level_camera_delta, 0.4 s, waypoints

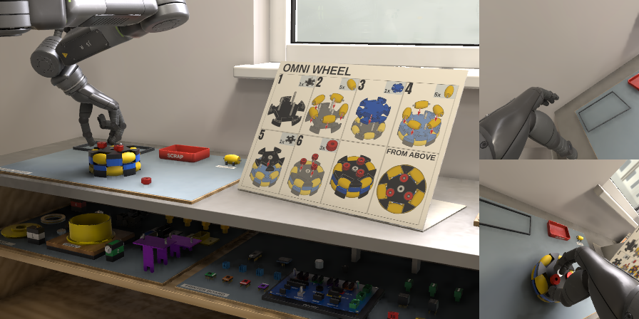R -322 276 1431, -1 100 0, 88 0 48, 31, tips 15 24 124, 24 70 126, 7 69 125, -10 40 65, -22 40 59. L -442 76 1668, 0 100 0, -48 0 -88, 96, tips 15 12 123, 21 -106 124, 4 -106 125, -13 -107 122, -28 -104 102. Base. Camera 361, 0 22 98, 100 1 0

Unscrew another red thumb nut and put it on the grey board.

R499500500499601499501t500499500i500500500m500500500r500501500l501499501 L500500500 B500500500
